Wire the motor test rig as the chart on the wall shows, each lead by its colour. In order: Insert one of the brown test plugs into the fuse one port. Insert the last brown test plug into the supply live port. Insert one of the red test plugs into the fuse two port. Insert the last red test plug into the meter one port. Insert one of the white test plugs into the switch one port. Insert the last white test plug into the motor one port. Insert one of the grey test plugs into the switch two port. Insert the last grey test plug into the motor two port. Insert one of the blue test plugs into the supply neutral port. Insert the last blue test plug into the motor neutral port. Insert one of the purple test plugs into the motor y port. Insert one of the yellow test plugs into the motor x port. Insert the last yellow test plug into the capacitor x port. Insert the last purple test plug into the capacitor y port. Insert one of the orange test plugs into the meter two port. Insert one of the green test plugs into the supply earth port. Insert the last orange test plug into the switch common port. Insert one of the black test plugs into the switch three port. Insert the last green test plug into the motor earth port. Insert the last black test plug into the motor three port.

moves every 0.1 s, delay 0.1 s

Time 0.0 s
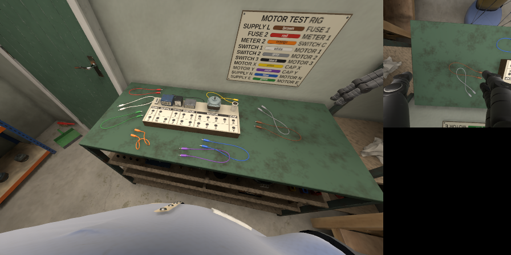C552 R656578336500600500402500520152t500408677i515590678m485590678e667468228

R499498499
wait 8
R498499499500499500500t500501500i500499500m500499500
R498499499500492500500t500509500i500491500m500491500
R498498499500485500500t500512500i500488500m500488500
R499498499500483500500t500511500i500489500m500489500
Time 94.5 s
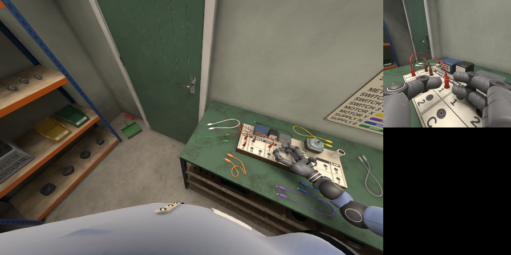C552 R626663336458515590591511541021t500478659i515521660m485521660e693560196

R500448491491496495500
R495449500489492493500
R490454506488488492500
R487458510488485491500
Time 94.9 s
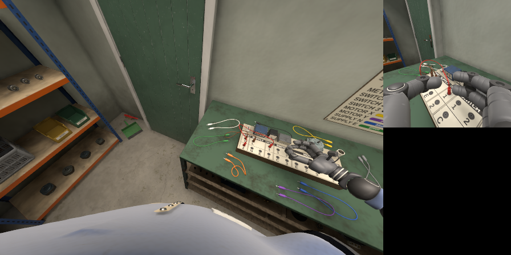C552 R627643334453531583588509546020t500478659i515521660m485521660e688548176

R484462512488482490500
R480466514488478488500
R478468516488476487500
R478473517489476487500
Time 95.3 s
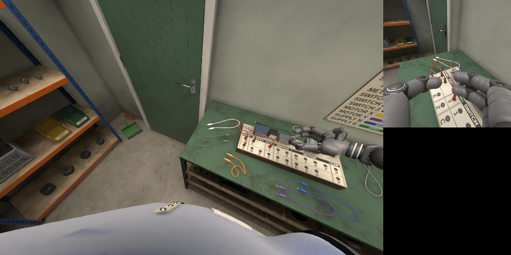C552 R619628338440552560573506568020t500478659i515521660m485521660e691549185

R478481516492478488500
R477485515493478488500
R476485515494478488500
R475487516495477488500
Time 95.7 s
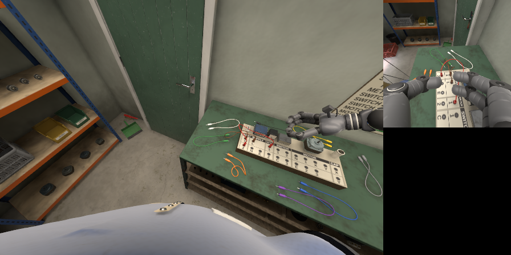C552 R610620343435569532547504588020t500478659i515521660m485521660e695555213

R475492516496476487500
R474494516497476486500e494500586
R473495515498476487500e490494583
R475495514499478488500
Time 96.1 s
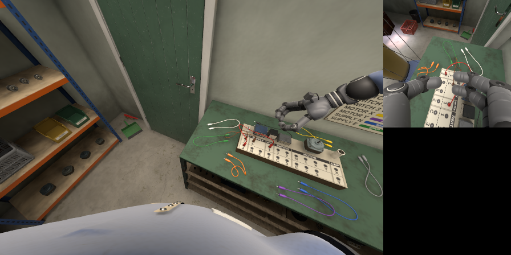C552 R600618349443582507515502599020t500478659i515521660m485521660e693556248

R478497512500481489500
R480497510501482491500
R481498509502483492500e484481546
R481498509502483492500e483469541
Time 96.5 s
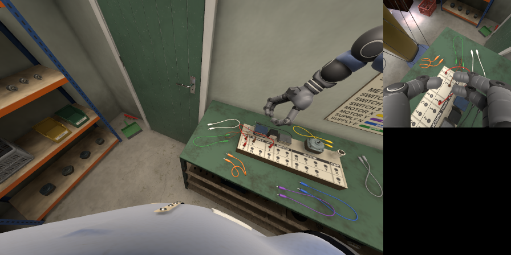C552 R592618354455589493486501599020t500478659i515521660m485521660e687551271

R480498510502482491500e481462541
R475498513504477489500e473459549
R469496517507471488500e464454555
R464499518508466487500e458455557
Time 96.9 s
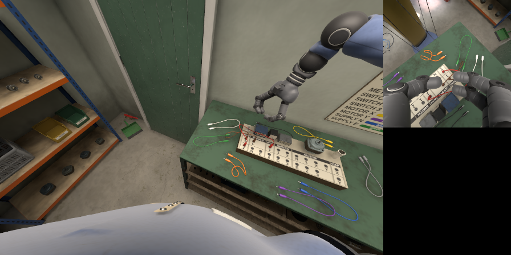C552 R583617359472595486455500589020t500478659i515521660m485521660e675532293

R460498519511460488500e453461555
R457498521513456490500e454470549
R455499522515453492500e458479541
R456499522515452495500e465486531
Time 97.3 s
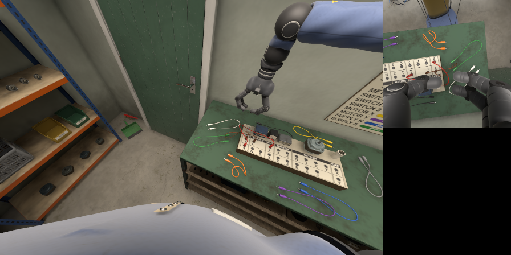C552 R567617369496600493411500545020t500478659i515521660m485521660e655518315

R456499522513450499500e473493523
R457500522510450501500e479494517
R459504522507450502500e479486513
R461507521504453503500e480490513
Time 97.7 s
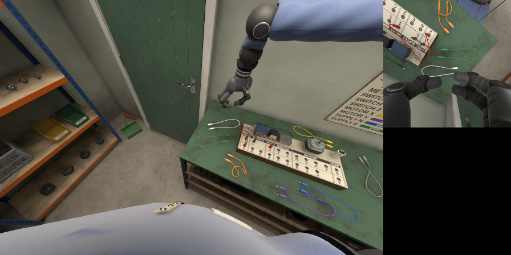C552 R548618379498600508405501470020t500478659i515521660m485521660e641511325

R464515519502455503500e482504516
R468524518501455502500e482513519
R473534516501456502500e481520520
R478544512501457502500e482525520
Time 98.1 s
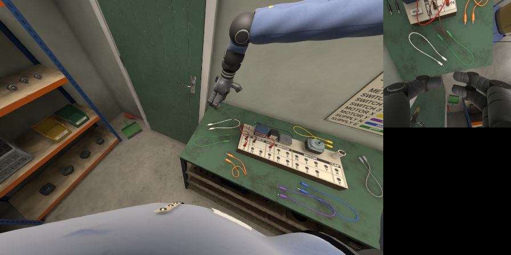C552 R533627388491599506448500415020t500478659i515521660m485521660e631514334

R484554508501459502500e484529519
R491559504501464502500e486532517
R495561501501470501500e488534515
R498559500501476501500e490535513
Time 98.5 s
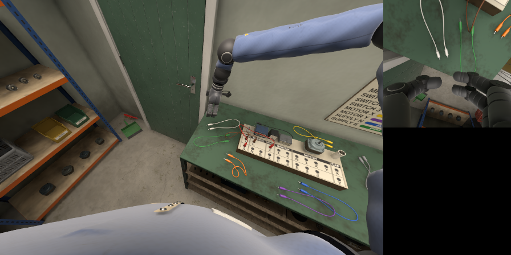C552 R528652391489599499505500400020t500478659i515521660m485521660e623526342

R499549499500482501500e492530510
R500535498500488501500e496522506
R499520498501494501500e498513503
R499506499501498500500e500506501
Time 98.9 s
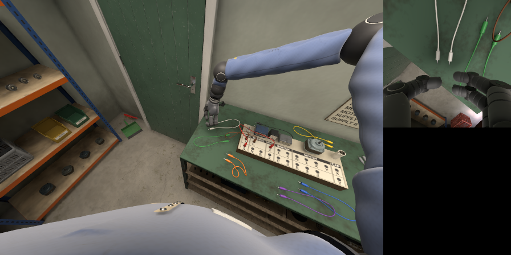C552 R527671391489599496529499404020t500478659i515521660m485521660e620535345

hold
R499499499
hold
hold
